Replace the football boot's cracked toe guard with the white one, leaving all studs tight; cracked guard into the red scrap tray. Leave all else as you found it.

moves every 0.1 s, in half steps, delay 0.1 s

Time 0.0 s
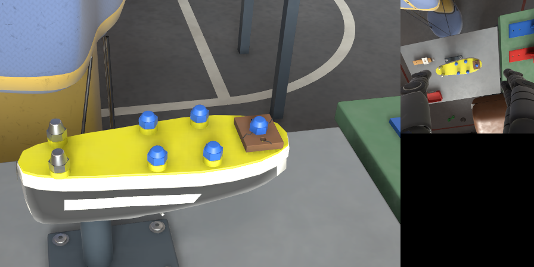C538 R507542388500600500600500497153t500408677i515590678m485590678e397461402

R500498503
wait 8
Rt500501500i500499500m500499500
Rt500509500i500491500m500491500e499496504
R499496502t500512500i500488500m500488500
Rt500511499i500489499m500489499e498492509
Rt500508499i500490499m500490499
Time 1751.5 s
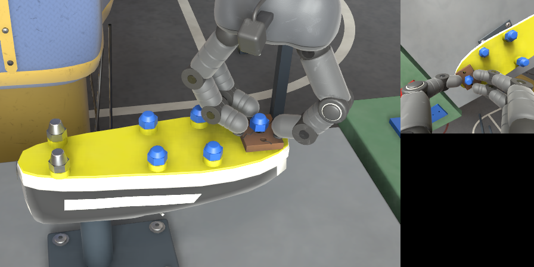C538 R521597381500600500410500544020t500478658i515521660m485521660e417464396

Ri500495500
Rt500503500i500495500m500495500
Rt500503500i500495500m500495500
Rt500503500i500495500m500495500
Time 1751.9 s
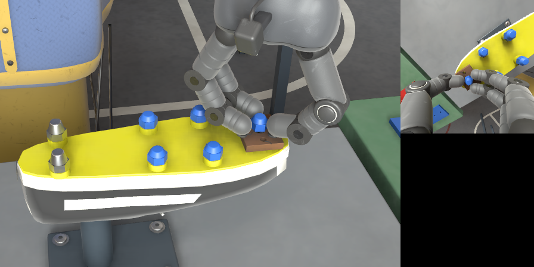C538 R521597381500600500411500545010t500483658i515515660m485516660e417464396

Rt500499500i500495500m500495500
Ri500500499m500495500
Ri500501500m500495500
R499500502498496499500t500502499i500499499m500499499
Rt500504499i500496499m500498498
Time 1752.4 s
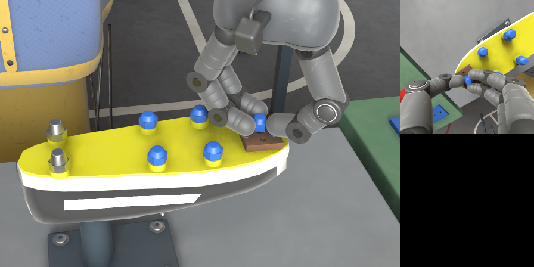C538 R520597381500600500411500545006t500483659i515512660m485511661e417464396

R500498500500496500500i500497499
Rt500501500i500499500m500499500
Rt500498500i500502500m500501501
R499498502t500496500i500504500m500502501
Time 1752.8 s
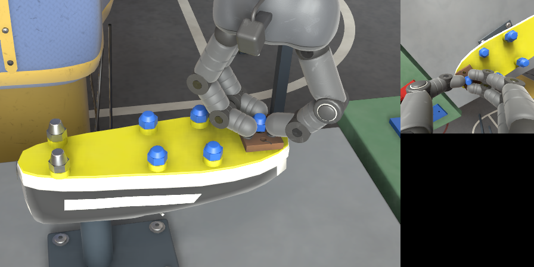C538 R521597381500600500410500543005t500484658i515511660m485511661e416463396

Rt500495500i500505500m500503500
Rt500495500i500506500m500505500
Rt500496500i500506500m500511499
Rt500499500i500505500m500511499
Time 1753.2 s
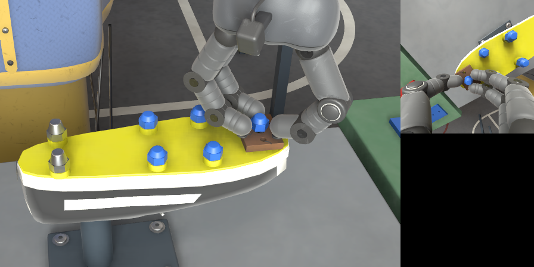C538 R520597380500600500410500543017t500478658i515518660m485516660e416463396

Rm500506499
Rm500501500
Rm500498500
R500498503
R500498503500504500500
R500498503500506500500t500504500i500496500m500496500
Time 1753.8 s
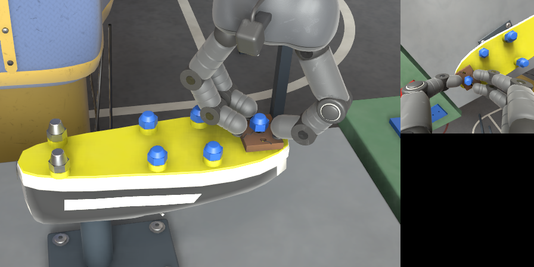C538 R520597381500600500410500543020t500478658i515521660m485521660e416464396

R500498503500506500500t500505500i500495500m500495500
Ri500495500
Rt500503500i500495500m500495500
Rt500503500i500495500m500495500
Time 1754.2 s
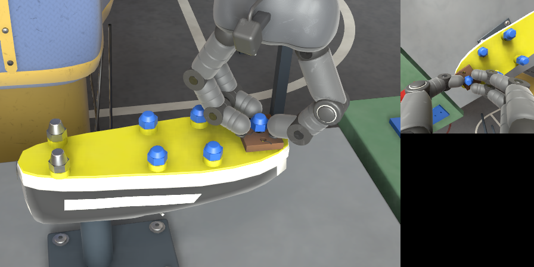C538 R521597381500600500411500546012t500483658i515516660m485517660e416464396

Rt500503500i500495500
Rt500498500i500495500m500495500
Ri500500499m500495500
R500498503500498500500i500501500m500495500
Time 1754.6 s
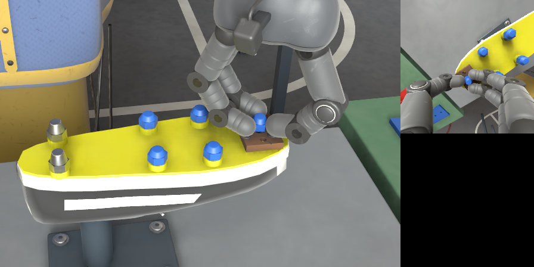C538 R521597381500600500411500546006t500483659i515511661m485512660e416464396

R500498503500496500500t500501499i500499499m500500499
R502498501500494500500t500504499i500497499m500499499
Rt500504498i500496498m500499498
Rt500501499i500499499m500501499
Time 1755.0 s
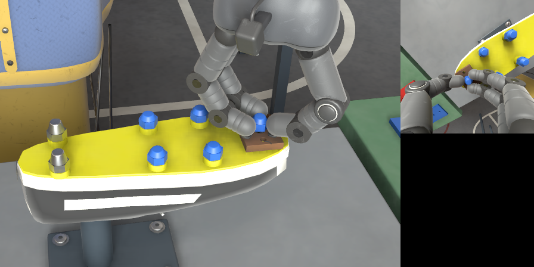C538 R521597381500600500410500543005t500484658i515512660m485511660e416464396

R500498503500498500500t500497500i500505500m500506500
Rt500494500i500509500m500509500
Rt500494501m500509501
Ri500506500m500505500
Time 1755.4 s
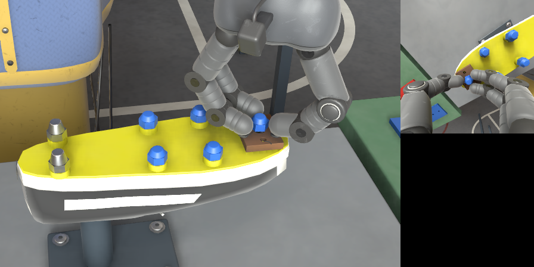C538 R521597381500600500409500542015t500480658i515517660m485517660e417464396

R499498502i500502500m500502500
hold
hold
Rt500501500
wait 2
R499498502499504502500
R499498502499508502500t500504500i500496500m500496500
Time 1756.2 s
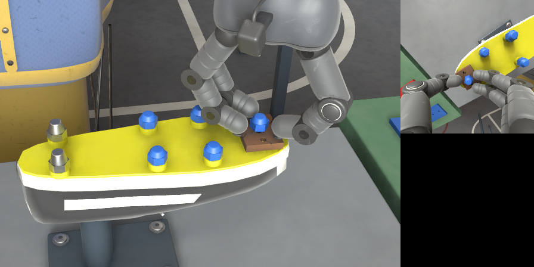C538 R521597381500600500409500542020t500478659i515521660m485520660e416464396

R499498502500506500500t500505500i500495500m500495500
Rm500495500
Rt500504500i500495500m500495500
Rt500503500i500495500m500495500
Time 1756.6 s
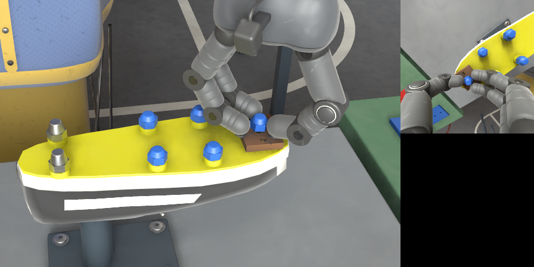C538 R520597381500600500411500546012t500483659i515517660m485516660e416464396

Rt500498500i500495500m500495500
R500498503i500495500m500495500
Ri500495500m500494499
Rt500501499i500500499m500499499
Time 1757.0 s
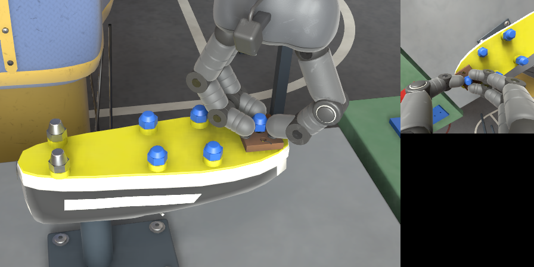C538 R520597381500600500411500546007t500482659i515510660m485511661e417464396

R502498501498496499500t500504499i500499499m500499499
R502498501500494500500t500505498i500498498m500498498
R502498501500496500500t500505498m500496498
R502498501500498500500t500502498i500500499m500499498
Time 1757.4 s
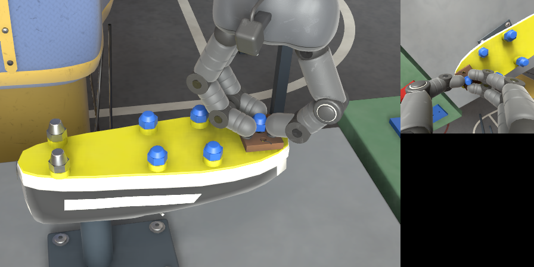C538 R520597381500600500410500543005t500484658i515511660m485511660e417464396

Rt500497500i500506500m500505499
R499496502t500494501i500509501m500509500
Rt500494501i500509501m500509501
hold
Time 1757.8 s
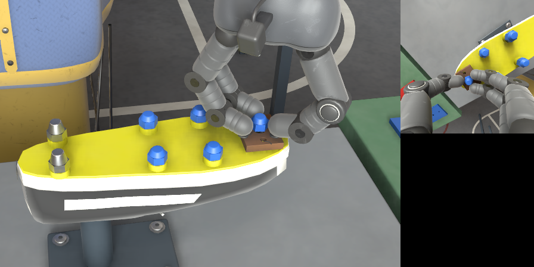C538 R521597381500600500410500543014t500481658i515517660m485517660e417464396

Rm500502500
hold
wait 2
R500498503500502500500
R500498503500506500500t500505500i500495500m500496500
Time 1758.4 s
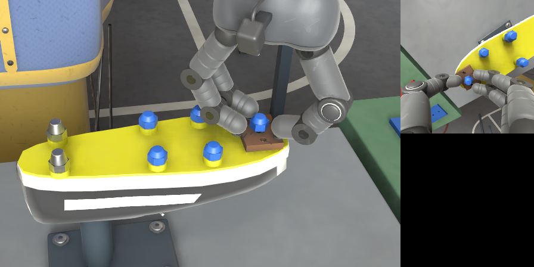C538 R520597381500600500410500543021t500478659i515521661m485520660e416464396

R500498503500506500500t500506500i500494500m500495500
Rm500495500
Rt500504500i500494500m500495500
Rt500503500i500494500m500495500
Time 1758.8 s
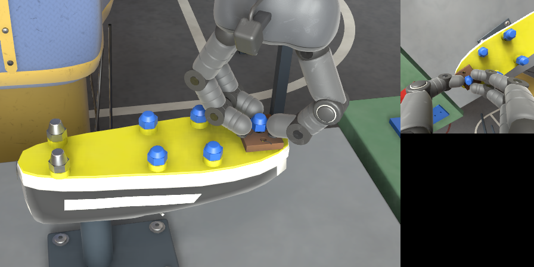C538 R521597381500600500411500546009t500484659i515515661m485515660e416464396

Rt500498500i500494500m500495500
Ri500499500m500495500
Ri500500499m500494500
Rt500502499i500498498m500499499
R502500501500496500500t500504498i500496498m500499498
